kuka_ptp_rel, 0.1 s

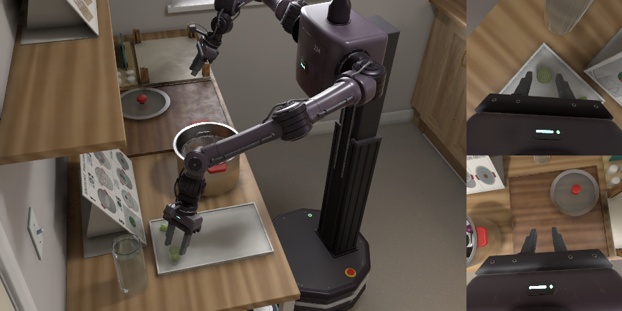R joints 115 92 -104 136 -78 -19 -38, 436 -350 245, 53 -9 -84, -17 -99 0, 31. L joints 89 18 -127 44 -50 3 -25, 719 296 55, 36 21 -91, 50 -87 -1, 49. Torso joints 809. Base. Camera 944 1296 1263, -29 -71 -64, -93 37 1

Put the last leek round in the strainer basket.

L: PTP_REL {A1 -0.91, A2 -0.43, A3 -0.16, A4 -0.81, A5 0.64, A6 -0.41, A7 0.02}
L: GRIP(8.7)
